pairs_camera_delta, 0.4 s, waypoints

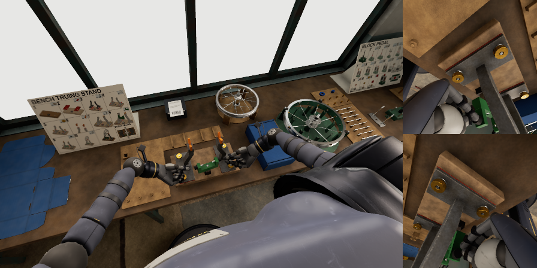R 114 110 786, -97 19 -16, 2 69 73, 0, tips 16 43 123, 24 52 125, 6 50 125, -10 41 60, -21 40 54. L -58 144 759, 97 -19 16, -2 -69 -72, 0, tips 9 -49 121, 20 -44 123, 6 -44 72, -10 -41 64, -22 -39 58. Base. Head -27 57. Camera 852, 0 -55 -84

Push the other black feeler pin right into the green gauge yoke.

R: position x=-15 y=+3 z=-2 rotation rx=+0.0 ry=-1.5 rz=-1.4 thumb thumb_x=+0 thumb_y=+2 thumb_z=+0 index index_x=+0 index_y=-1 index_z=+0 ring ring_x=+0 ring_y=+0 ring_z=+0 little little_x=+0 little_y=+0 little_z=+0 | L: position x=+11 y=+0 z=+0 rotation rx=+0.0 ry=-1.5 rz=-1.4 grip=+1 thumb thumb_x=+2 thumb_y=+6 thumb_z=+2 index index_x=+0 index_y=-7 index_z=+2 middle middle_x=+0 middle_y=+0 middle_z=-1 ring ring_x=+0 ring_y=+0 ring_z=-1 little little_x=+1 little_y=+0 little_z=-1 | head pan=+0.1 tilt=+0.0
